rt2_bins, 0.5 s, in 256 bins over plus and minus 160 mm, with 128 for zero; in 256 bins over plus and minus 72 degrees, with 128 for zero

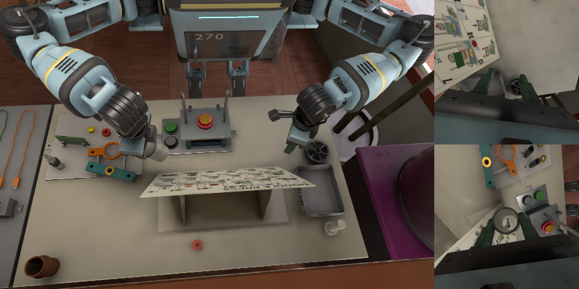R 488 -247 224, -13 -2 -99, -98 15 12, 50. L 459 183 143, 0 0 -100, -91 42 0, 54. Base. Camera 808 -98 866, -44 6 -90, 7 100 4

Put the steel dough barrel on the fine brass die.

0 106 172 123 117 138 94 162 128 128 128 128 128 128 130 128 128 128
